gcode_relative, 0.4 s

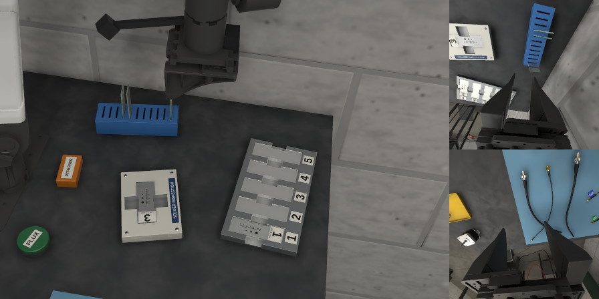R 398 -295 116, -7 -1 -100, 0 100 -1, 75. L 290 430 119, -3 6 -100, -11 99 6, 34. Camera 443 -246 711, -7 69 -73, 99 15 5

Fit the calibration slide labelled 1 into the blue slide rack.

T2 G91 G1 X86.7 Y-53.3 Z-13.1 A4.2 B-21.4 C-6.3 S34.0
